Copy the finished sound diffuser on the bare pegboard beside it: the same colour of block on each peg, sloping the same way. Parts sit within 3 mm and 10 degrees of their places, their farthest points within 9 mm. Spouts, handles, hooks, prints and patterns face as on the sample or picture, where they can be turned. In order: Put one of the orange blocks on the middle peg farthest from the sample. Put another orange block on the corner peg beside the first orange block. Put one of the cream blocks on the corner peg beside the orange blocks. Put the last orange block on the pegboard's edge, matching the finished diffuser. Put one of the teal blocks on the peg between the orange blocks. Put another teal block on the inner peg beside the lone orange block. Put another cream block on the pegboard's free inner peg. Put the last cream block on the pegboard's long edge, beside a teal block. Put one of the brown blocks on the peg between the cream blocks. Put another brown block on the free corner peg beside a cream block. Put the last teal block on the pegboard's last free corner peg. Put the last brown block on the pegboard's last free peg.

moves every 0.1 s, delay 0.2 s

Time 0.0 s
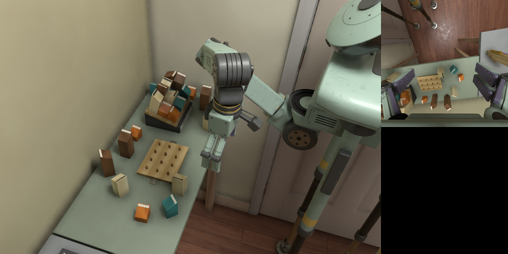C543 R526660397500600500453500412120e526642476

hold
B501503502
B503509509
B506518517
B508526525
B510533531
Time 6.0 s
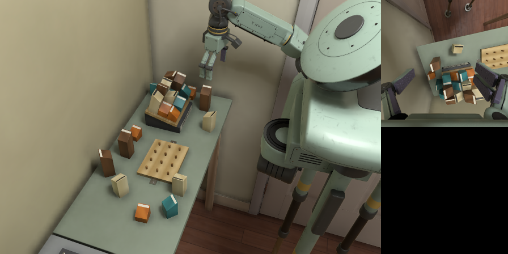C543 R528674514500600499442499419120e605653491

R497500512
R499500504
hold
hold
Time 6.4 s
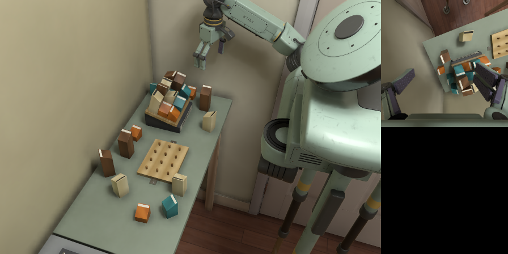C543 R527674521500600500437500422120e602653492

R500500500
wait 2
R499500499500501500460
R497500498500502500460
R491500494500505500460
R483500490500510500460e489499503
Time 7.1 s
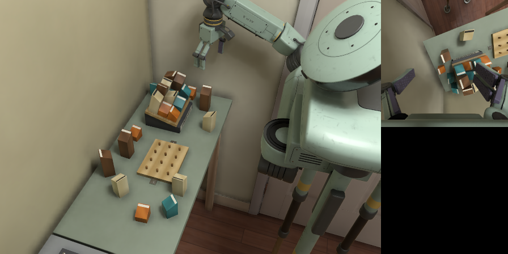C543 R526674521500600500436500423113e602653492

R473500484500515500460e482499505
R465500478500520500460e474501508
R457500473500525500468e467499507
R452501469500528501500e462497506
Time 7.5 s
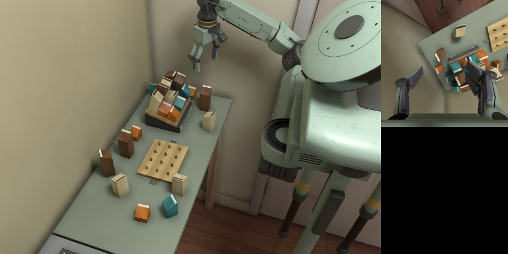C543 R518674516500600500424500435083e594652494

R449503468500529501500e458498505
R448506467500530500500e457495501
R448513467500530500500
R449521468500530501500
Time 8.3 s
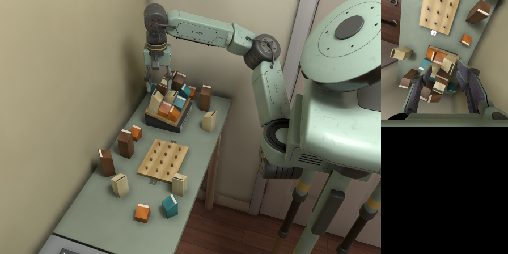C543 R473686488501600500402501518056e559651495

R470538482500517501500
R479537488500512501500
R488531493500508501500
R495522497
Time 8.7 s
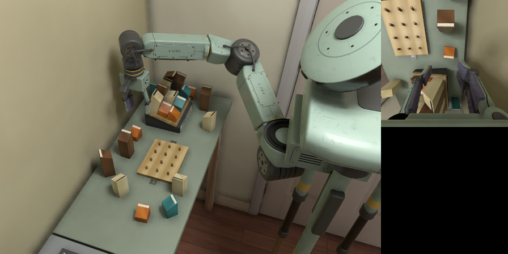C543 R460703479501600501410501544056e547655494

R499513499500501501500
R500507500
hold
hold
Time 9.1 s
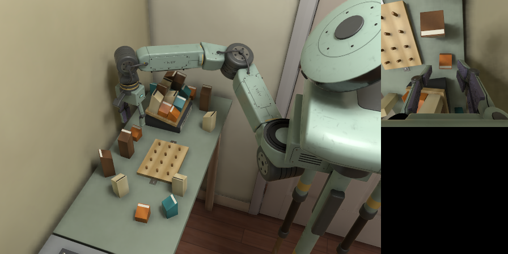C543 R458709478500600501412500547056e546658495

hold
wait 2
R499502500
R498506500499500500500
R498514500
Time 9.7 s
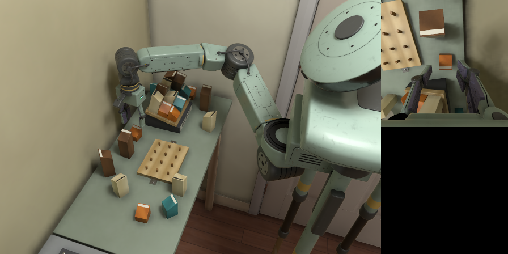C543 R458710479500600501412500547056e546658495

R499521500
R499524500
R500524500500500500460
R500517500500500500460
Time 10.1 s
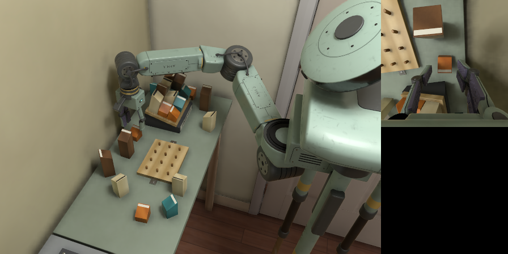C543 R457717479500600500412500547056e546662496

R500509501500500500460
R500502500500500501460
R500501500500500500460
R500500500500500500463
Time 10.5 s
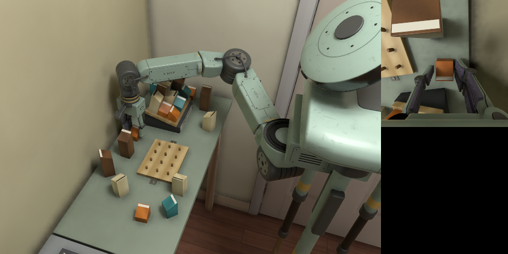C543 R457722479500600500412500547037e546664497

hold
hold
hold
R500498500
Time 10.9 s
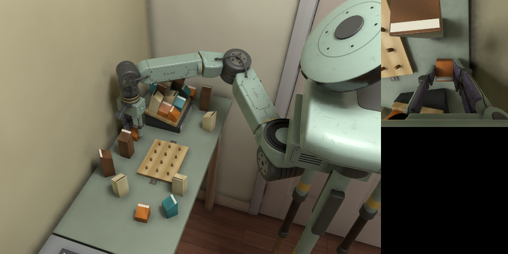C543 R457722479500600500412500547036e546664497

R502494498
R508487494500499500500
R516481488500498500500
R526480477500497500500
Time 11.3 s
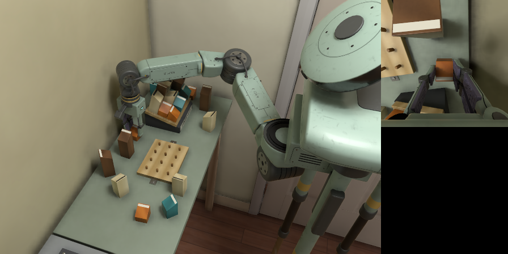C543 R459720477500600500411500546036e547663497

R534483466500496500500
R535490458500495499500
R531496453500495499500
R526500447499495499500e497506502
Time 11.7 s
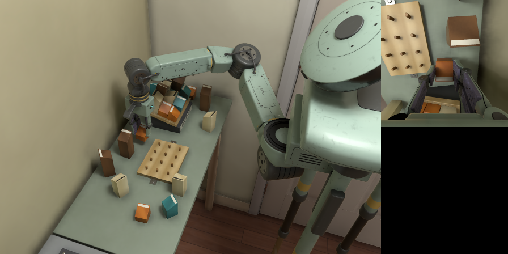C543 R469713467499600500409499542036e556657497

R521500445499495499500e487509501
R513500450499495499500e481504497
R507500458500496499500
R503500473
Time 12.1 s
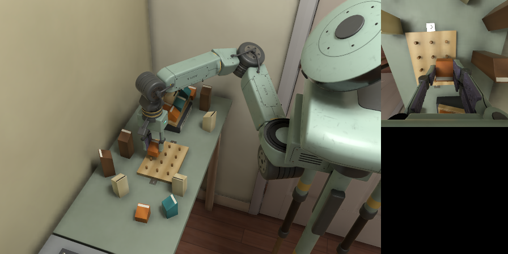C543 R480713443500600500406499534036e552658496

R501500485499499500500
hold
hold
hold
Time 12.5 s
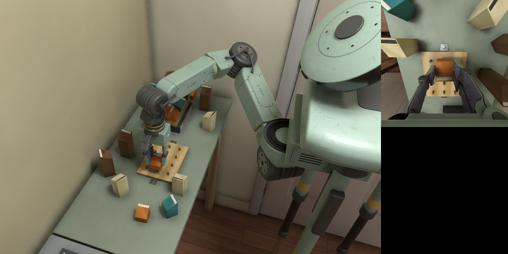C543 R481713435500600500405500532036e548657495

R499505500
R499511500500501501500
R499514500
R500513500
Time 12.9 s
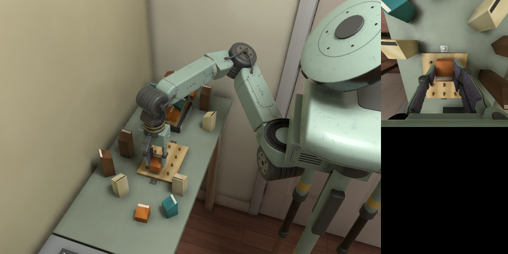C543 R480716435499600500406499533036e548658495

R500511500
R500512501
hold
hold
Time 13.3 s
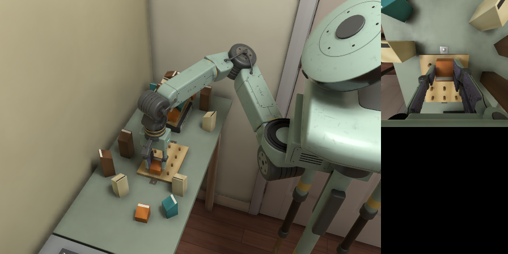C543 R481717435499600500406499533036e548659496

hold
R499514501
R499518501
R499519501
R499517501
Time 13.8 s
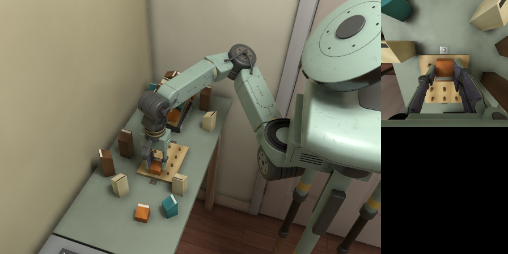C543 R481718435499600500406499533036e548660496

R500510501
R500503500
R500499500
R500496500
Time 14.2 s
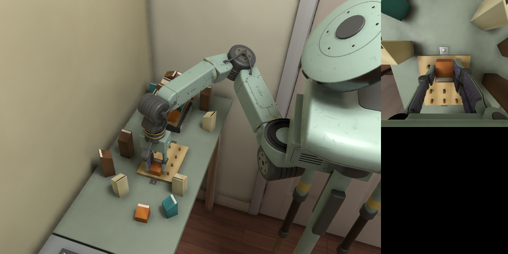C543 R481720435499600500406499533036e548660496

hold
hold
R500498500500500500510
R499500500
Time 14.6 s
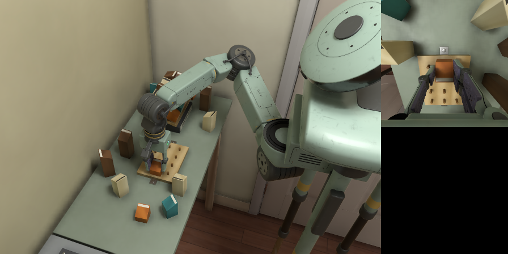C543 R481720435499600500406499533036e548660496

hold
hold
hold
hold
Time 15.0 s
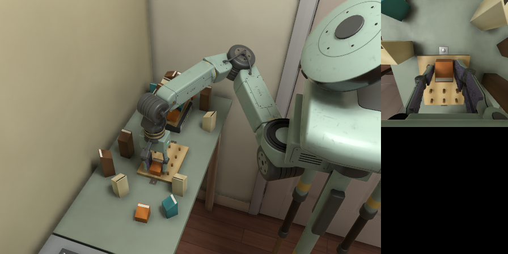C543 R480720435499600500406499533046e548660496

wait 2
R501495500
R501488500
R500480498
R498476493
R496482482500499499500e484494492
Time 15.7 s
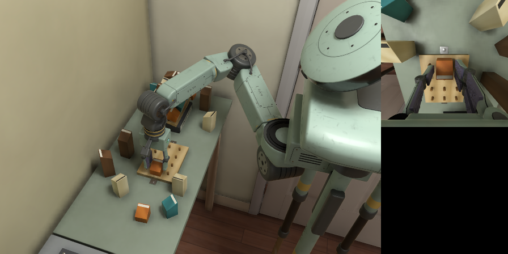C543 R480713434499600500406499533046e548658495

R494492470500497499510e469507491
R491499456500497500500e459506485
R490501446500496500500
R489500441500496500500
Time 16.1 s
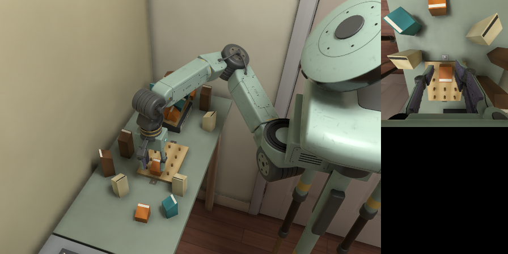C543 R477710420500600500405500530056e537658491

R489500444500496500500e454500468
R491500452500497500500e458510472
R493500463500498500500e469509477
R496500477499498501500
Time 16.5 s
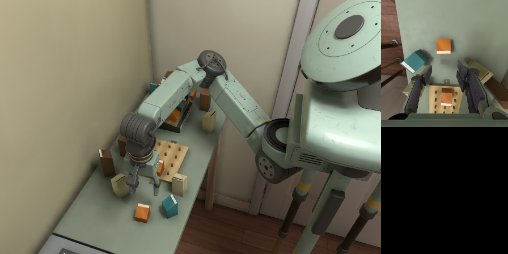C543 R473710398500600501403500525056e517658478

R498500488
R499500496
R499500500500500500500
hold
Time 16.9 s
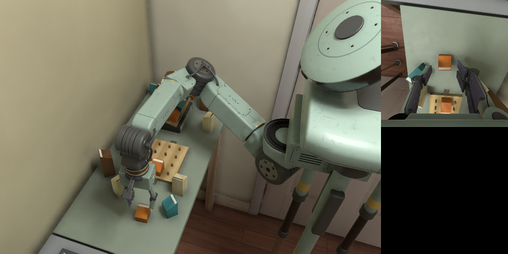C543 R472710393500600500403500523056e512658473

hold
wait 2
R500504500
R500509500
R500517500
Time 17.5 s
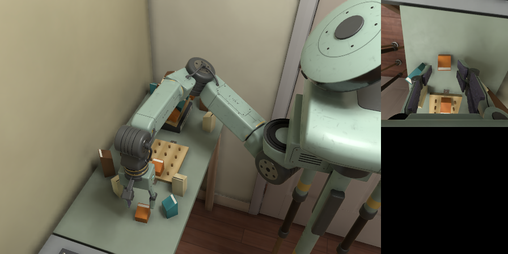C543 R472711393500600500403500523056e512659473

R500522499500500500460
R501519499500500500460
R500512500500500500460
R500505500500500500460
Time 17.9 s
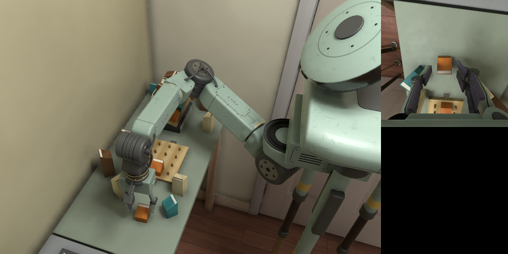C543 R472718393500600500403500523052e511662474

R500501500500500500460
R500500500500500500463
hold
hold
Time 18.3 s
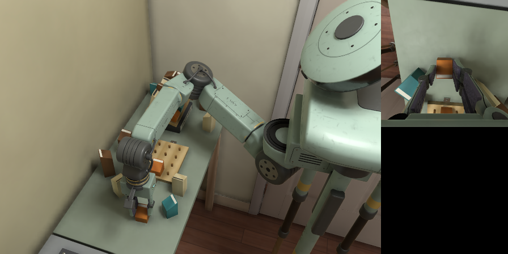C543 R472720393500600500403500523036e511662474

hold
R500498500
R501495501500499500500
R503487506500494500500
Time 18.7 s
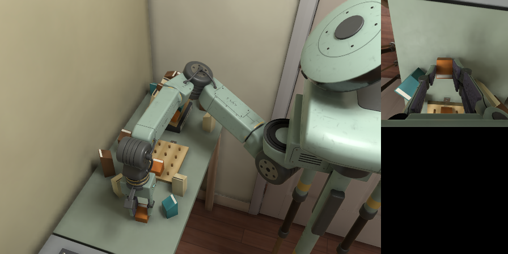C543 R472719393500600500403500524036e511662474

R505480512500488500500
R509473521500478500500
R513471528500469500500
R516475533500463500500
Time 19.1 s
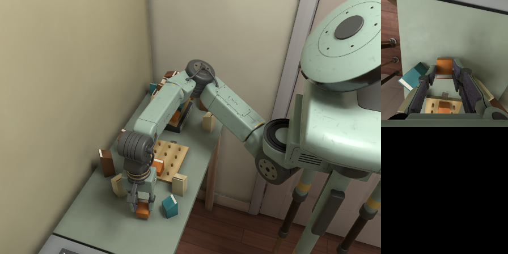C543 R474712398500600500400500506037e515661478

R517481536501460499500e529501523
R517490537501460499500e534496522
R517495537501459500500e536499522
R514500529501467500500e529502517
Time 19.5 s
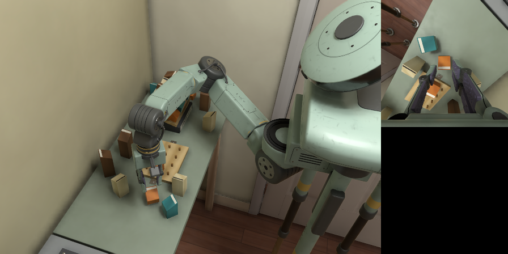C543 R480703411500600500409499458029e528662488

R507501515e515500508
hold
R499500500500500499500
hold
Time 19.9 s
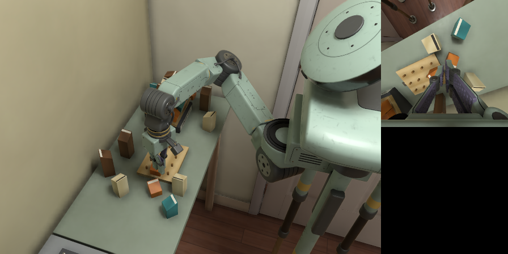C543 R485703420499600500431499428000e536663492

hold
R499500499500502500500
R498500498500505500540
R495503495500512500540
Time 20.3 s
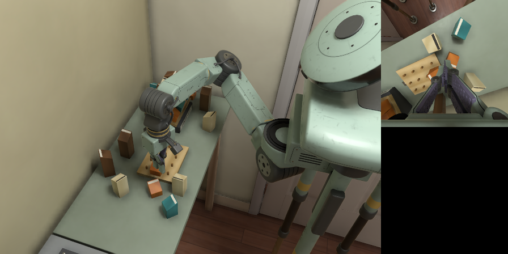C543 R485703420500600500430500429000e536663492

R492507492500518500540
R491512491500521500540
R491516492500521500540
R493514494500515500534
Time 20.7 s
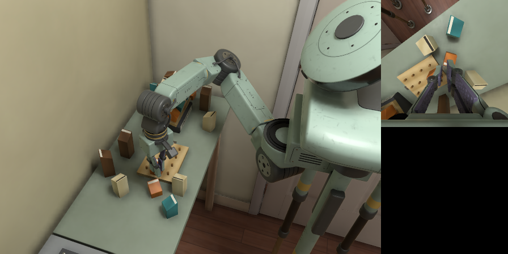C543 R482706417500600500416500447023e533660490

R496509496500508500500
hold
R500501500
hold
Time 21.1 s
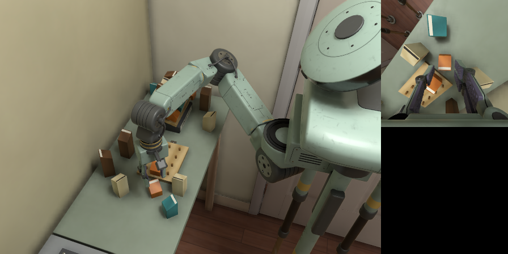C543 R480710416500600500409500460057e532660489

hold
R500503500500501500500
R500508500
R500517500500501501500
